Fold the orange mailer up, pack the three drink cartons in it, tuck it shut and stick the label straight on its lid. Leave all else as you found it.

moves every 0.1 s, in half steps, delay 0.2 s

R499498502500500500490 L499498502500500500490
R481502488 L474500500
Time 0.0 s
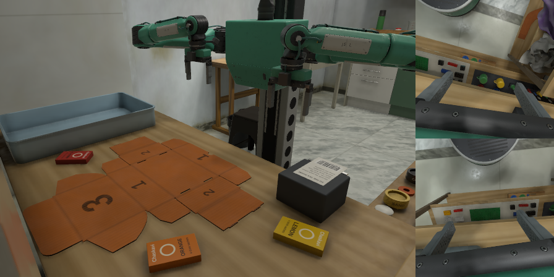C524 R488568545500600500571500430110e422527608 L560574460500600500572500430110e652532461

R453508463498500499500 L432502496
R427514441 L395504493502500501500
R413518429 L376506492
R410516426498500499500 L370506489501502503500e375492468
R408516425496500498500 L370504489e371490477
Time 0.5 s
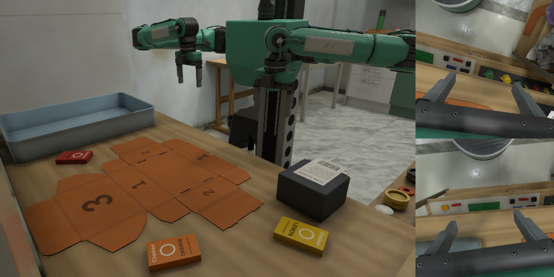C524 R474571533501600500571499430100e421531608 L541575458500600501572501430100e632531454

R408516425 L370504489500500504500e372492486
R408516425498502499500 L368506489
R410514424496502498500 L371504488
R415514428 L375504489501500503500
R428512440e518498458 L393504492
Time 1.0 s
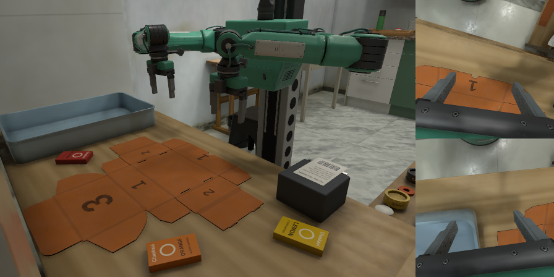C524 R450576512503600498571497429100e424534601 L505577454498600502571503430100e599529450

R444508453497500501500 L416502493
R465502468 L448500496
R486500486 L478498500
hold
hold
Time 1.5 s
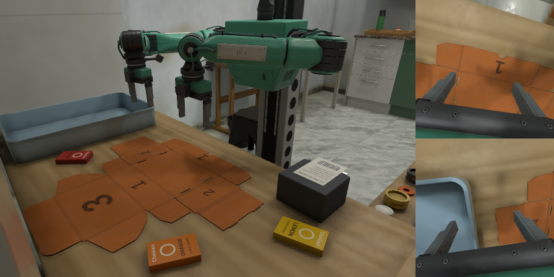C524 R437578501503600497571496429100e427534594 L486578452498600503571504430100e580530453

hold
R501498503
hold
L502496501
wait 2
L501498503
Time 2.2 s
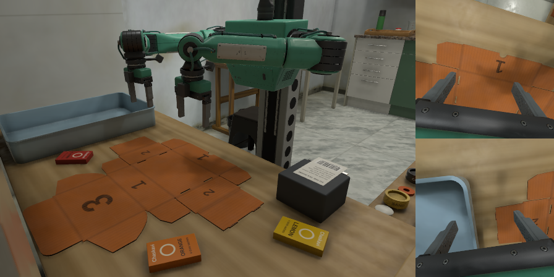C524 R437578501503600497571496429100e427534594 L486578452497600503571504430100e580530453

hold
B501501500
B505505499
B512512498
B521521496
B529529495
B536536494
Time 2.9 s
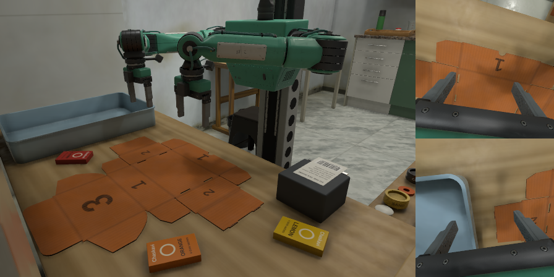C524 R436578497503600496570495429100e427534588 L486577448497600503571504430100e579530446

B541540494
B544544493
B546546492
B547546492
B545544493
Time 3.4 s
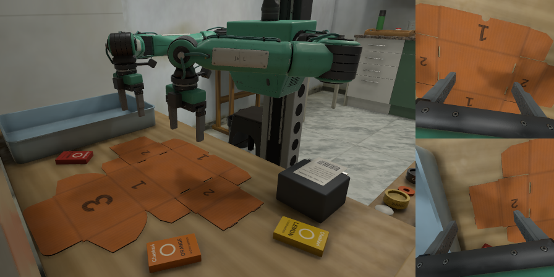C524 R434578470503600497569496427100e426534561 L482578420498600503569504428100e575530415

B542542493
B538538493
B532532495
B524524496
B516516497
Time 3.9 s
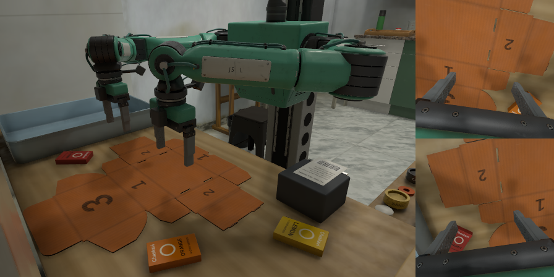C524 R430578442503600497567496426100e425534534 L477578390498600503567504426100e570530385

B508508498
hold
hold
hold
hold
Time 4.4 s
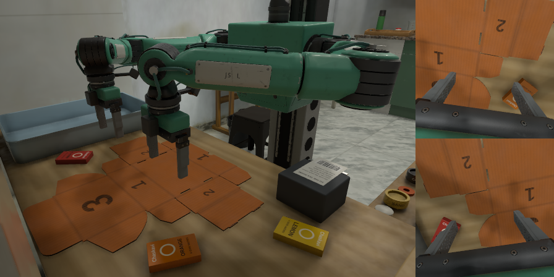C524 R429578435503600497566496425100e424534529 L475577383498600503567504426100e569530379

R501540503 L503540499
R502578505 L504578500
R503598508 L504598500
R501594507500498500500 L503594499e497544501
R503580508 L504580502501500503500e497534501
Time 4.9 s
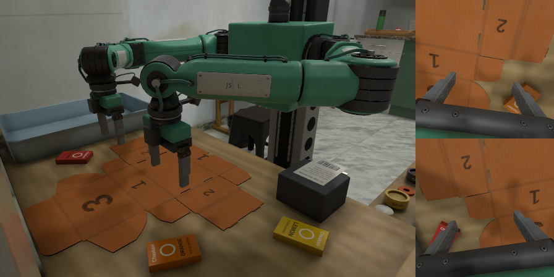C524 R429589435503600497566496425100e424542530 L475589383498600503567504426100e570537378

R504560506 L504560502
R503542503 L504542502
R502528501e503510497 L504530502
R502516501 L501516503
hold
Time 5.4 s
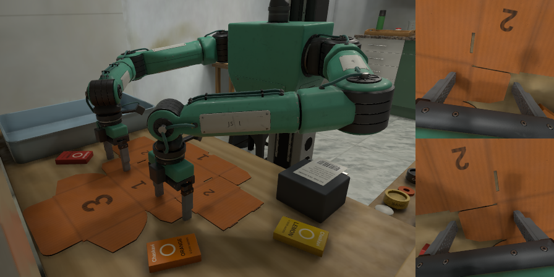C524 R429606436502600497567496426100e424548531 L476605383497600503567504426100e570543378

hold
hold
R507508494 L494508508
R514504488 L488502514
R514502486 L487502516
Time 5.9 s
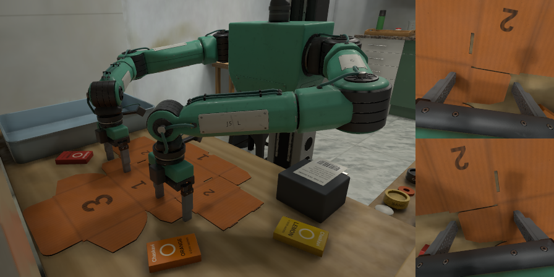C524 R429606436502600498567497426100e425548530 L476606383498600501567502425100e569543379

R511500489 L488500514
R509488493 L490488513
R509474495 L492474514
R515452489495498496500 L488452519505500504500
R521442487493498495500 L487442521508500508500
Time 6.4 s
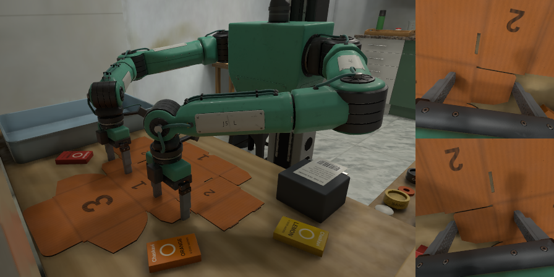C524 R430605434502600498567497425102e425547529 L474605384498600502567503426102e568542379

R507462499490500492500 L499462508510502508500
R489494517490500492500 L516492487510502508500
R475520529490500492500 L523518475510500508500
R480528526492500492500 L520528478508500508500
R493528512492500492500e495518522 L509528493508500508500
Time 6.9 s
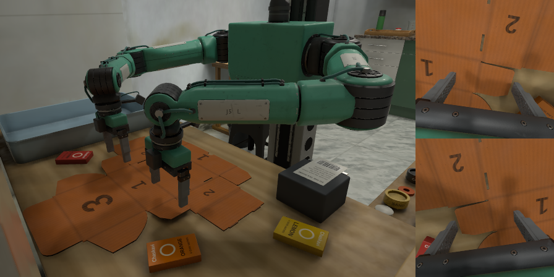C524 R430598436506600493567490426100e423547534 L475598383493600507567510426100e573542377

R506520496492500492500 L497518507508500508500e504512500
R514506486490500492500 L488506519510500508500
R518494482488500488500 L483492521512500512500
R515482485484500487500 L486482518516500513500
R510474491482500486485 L494472510515500515485
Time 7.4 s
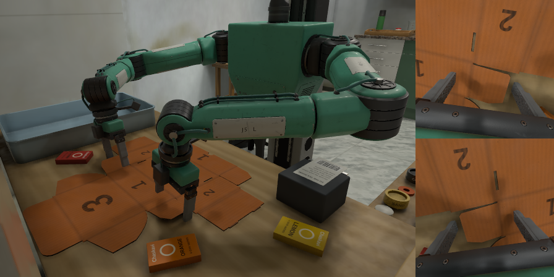C524 R430603436514598485565479427100e423551537 L475603383486598516565521427100e576546377

R509462493482500486500 L495464511515500515500
R516456487483500484463 L488458519517500516470
R522462479486500486500 L483462521516500513500
R526468474488500488475 L478466528513500510476
R533478466489500491500 L469476539510500508500
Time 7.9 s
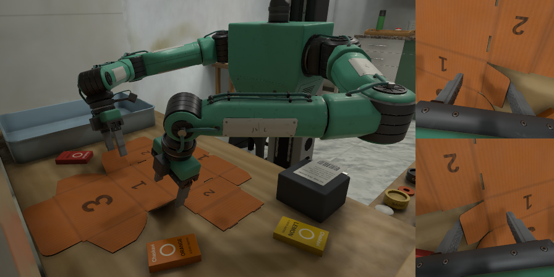C524 R432595433526592472562461431060e422553541 L473595386474592529562539432060e580547376

R540494460492500494490 L464492546508500508490e468508509
R542516457 L461516547e463508511
R538536460498500499500 L465536542
R529552471 L475552533
R518556482e513524479 L484554524
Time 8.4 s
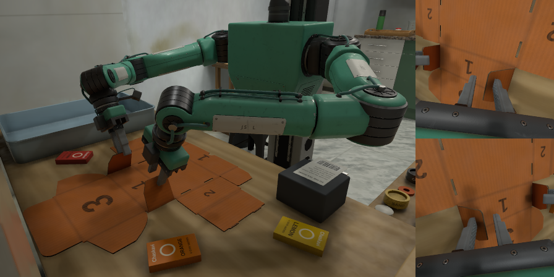C524 R441594423531589466559454434030e425556533 L464593396469588535559547434030e573549378

R510534491 L492534514
R502506501 L498506504
R496474509505500504500 L507474494495500496500
R486438518511500509510 L517436485489500489510
R477406534517500516500 L530406474481500483500
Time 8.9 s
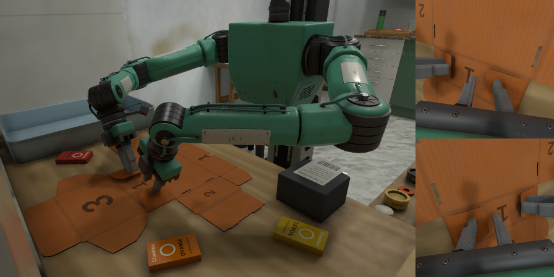C524 R444601420531589466559454434030e426557531 L461601399469589534560546434030e570551379

R480402548522500520540e492420494 L544404473476500479540e500424496
R499432565522500520540 L564436492478500480540e515438491
R524470577519500517539 L580470516483500484539
R547502589514500512500 L595502537486502488500
R562518597513500510500 L604518552489502489500
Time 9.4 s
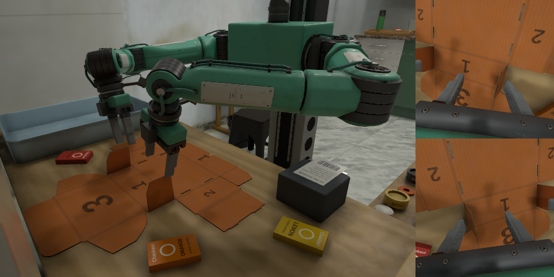C524 R441583429517596480564474428080e423542532 L470582395482596519565526429081e572537377

R569526600512500507500e486504550 L608526558491500490500e560502486
R570528598510498506500 L608528558491500490500e558502491
R568530597510498508500 L604530556491500490500e552504494
R562534591510500506500 L595534552490500492500e545508495
R548548567509500504500 L572548541494500493500e532514496
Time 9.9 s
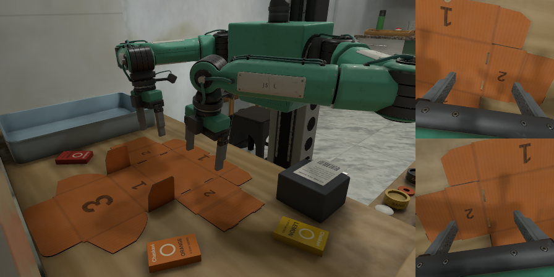C524 R458588457506599492567490426100e419541548 L500588409493599507567510426100e592535374

R530562543506500502500 L545560527
R514562519 L519560512
R503554508 L507552505
R501540503 L503540503
R501528503 L501526503498500499500
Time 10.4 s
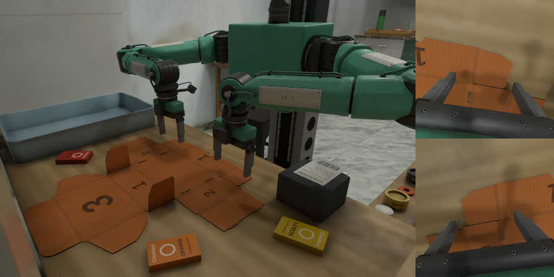C524 R466600470503600497567496426100e419547552 L513600416497600504567505426100e597540373

R502512501 L499512502
hold
hold
R512504492 L496504505
R520502484 L491502507
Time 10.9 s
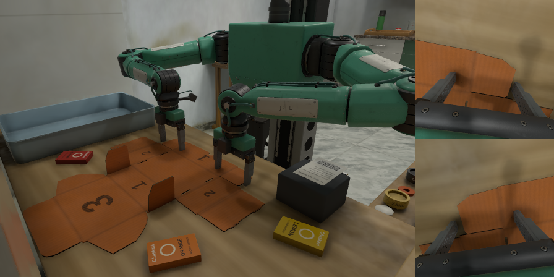C524 R466606470502600497567497426100e419550551 L513606416498600502567503426100e596542374

R520500484 L490500509
R513498490 L490498509
R507488494 L492488508
R509472493 L492472510
R514452486495500496500e501476487 L487452516506502507500
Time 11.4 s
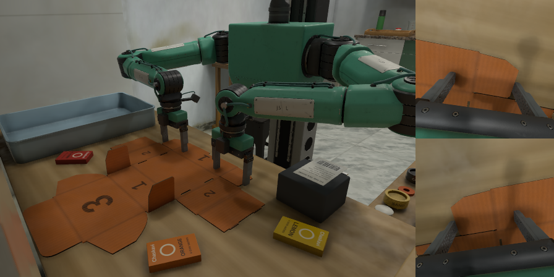C524 R469606468502600498567497426102e420550548 L512606417499600502567502426102e594542374

R517444485493500495500 L485446520508502508500
R504464500490498492500 L498466506510500508500
R486496518489498491500 L515496485510500508500
R475518529490500492500 L523516475510500508500
R480528526492500492500 L522526479510500508500
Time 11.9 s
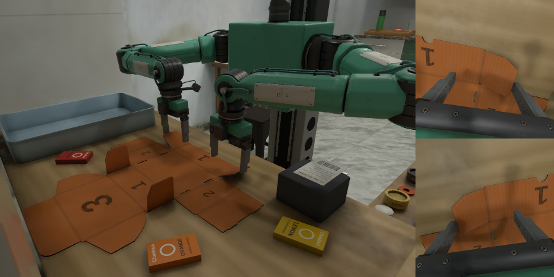C524 R469597467505600494567492426100e419546551 L511597417495600506567508426100e599540373

R493530512492500492500 L509528493508500508500
R504522495492500492500 L495520507508500508500
R513506484490500492500 L486506518510500508500
R518494482487500490500 L484494522512500512500
R517482485484500487500 L488482519514500514500
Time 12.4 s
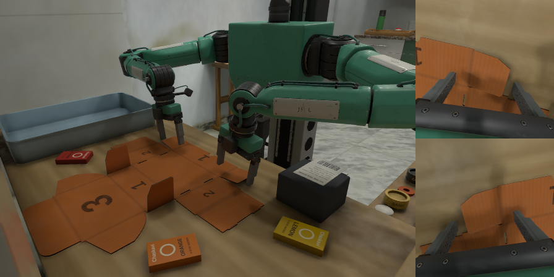C524 R467603470512598487566482427100e418552559 L513603415488598514566518427100e606544374

R510474491483500484485 L493472512515500515485
R509464493483500484500 L494462510517500516500e527496503
R514458488482500486465 L490460513518500514460e516492502
R518462482486500488500 L482462518514500512474
R523464475488500488476 L476464527512500512475
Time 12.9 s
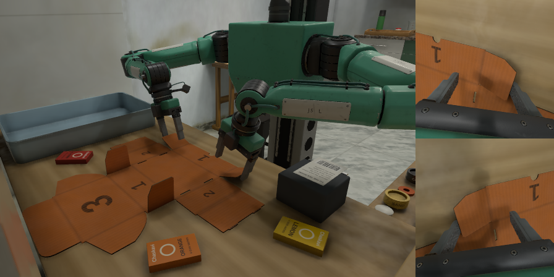C524 R469597467524594474563465430075e418553565 L511597418476593526563535431076e612544374

R533478466490500492500e501502472 L471478538510500508500
R538494460492500494490e502504458 L464494546508500508490
R540518456495500496500 L462516545
R538538461 L465536542
R531552472 L473550534
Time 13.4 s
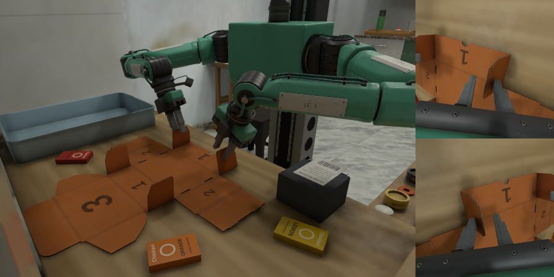C524 R477592458531589466559454434030e419554557 L503592426469588535559547434030e605545374

R520554482 L483554525
R512534492 L493534512e484510502
R502506501 L500506504e496498500
R494474508505500504500 L506474496495500496500e494482498
R486436518511500509510 L515440485491500490510
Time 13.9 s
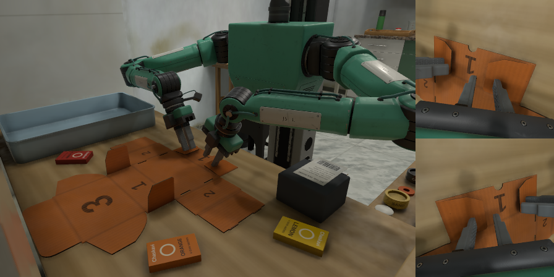C524 R483601452531589465559454434030e421559552 L498602432469589534559546434030e599549374

R474406530516500518500 L526412474482500486500
R469402537520500526500 L535408469475500483500
R469426533514504538500e496414479 L538430472463498489500
R470458524504506547500 L539460479456496497500
R473484517496506552500 L541488491450494505500
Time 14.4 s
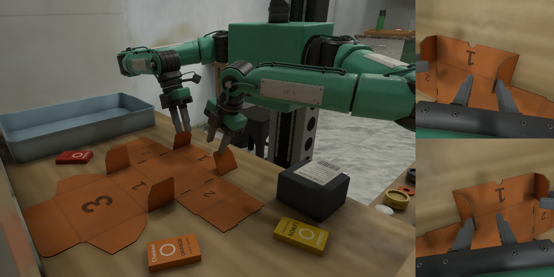C524 R477583458516596476565472429040e419542548 L504584426478596520564529429040e598536373

R476498512489506554500 L537504500452494511500
R481502509489506547500 L529508503458496513500
R486500507492504536500 L521506502468496510500
R494500504494502519500 L512502503482498506500
hold
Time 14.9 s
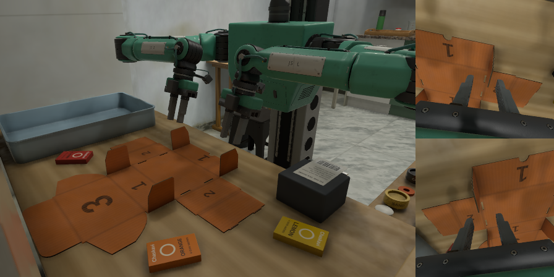C524 R470581462471591471567498426040e420532542 L513583425472594479566503425040e595530374

hold
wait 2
R501498503
R500498504
hold
hold
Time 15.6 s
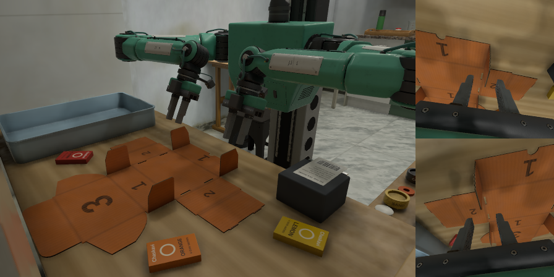C524 R470581462467589469567500426040e420532542 L514583425471592474567500426040e595530374

L501498503
hold
R502502501 L500516500500500500495e500502500
R500506500 L500546496
R500510500 L499562493
R498512499 L497560492
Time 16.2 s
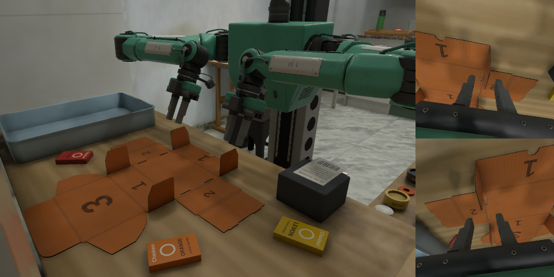C524 R470582462467589469567500426040e420533542 L513588424471592474567500426035e595532374

R498512499 L498542495499502502492
R499512502 L498520499
R499510502 L499504502500500500473
R499510502 L499500502
R497510501
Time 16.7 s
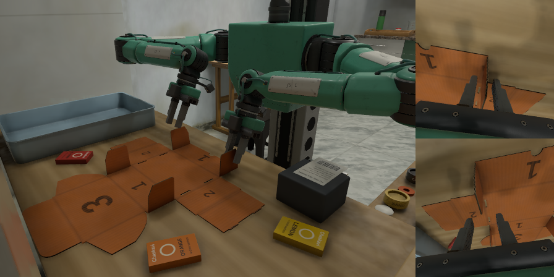C524 R469585462467589469567500426040e420535542 L513597423471592475566501425006e595538373

R498510499e500502500
R498508499e502498496 L500498500504500495500e498500499
R500508500 L497492497513500484500e492488499
R500510500 L490488492522500472500
R498508499 L486486488531500461500
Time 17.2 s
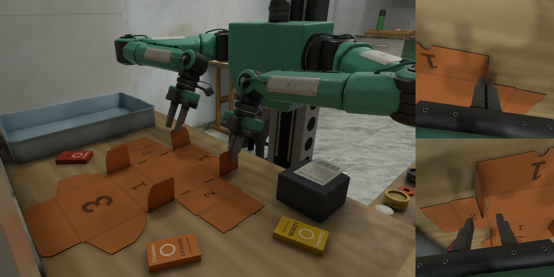C524 R469588461467589469567500426040e420535542 L512597422475595479566500425002e595537373

R500508500 L482484486538500455500
R498508499502502501500 L478486484542500450500
L478490484541498452500
R499502502500500500500 L480494485538500455500
L484498487531500463500
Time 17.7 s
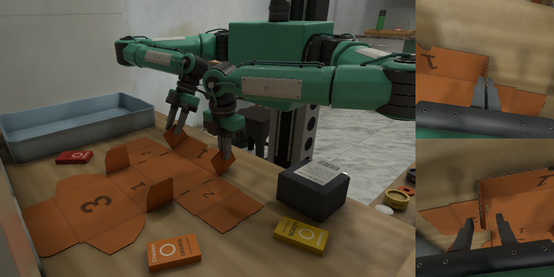C524 R468590461466589470566500425040e420536541 L507592418514598513566500425002e584535375

R501498503 L489502491522500474500
R502498501500500500490 L493504495512500486500
L498504499505500493500
R500502500500500500470
hold
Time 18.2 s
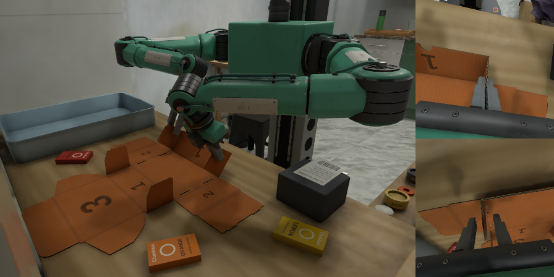C524 R468590461466589470567500425030e420537541 L504591416534589530566500425002e575538377

R499502502
hold
L500504500500500500538
hold
R496500500504500495500 L479506483e481498505
